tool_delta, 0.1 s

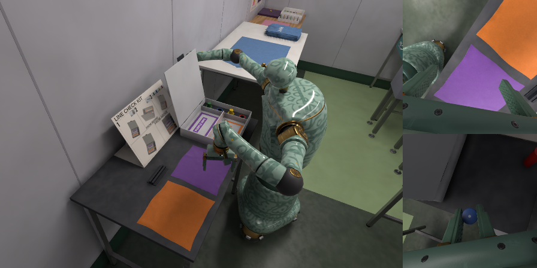R -9 863 1433, 4 87 -49, -99 -1 -11, 23. L 122 808 692, 2 100 -1, -100 2 3, 110. Base. Camera 1765, 4 66 75, 100 -6 0

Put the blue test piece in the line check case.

R491480455500500500477 L500500500 B500500500
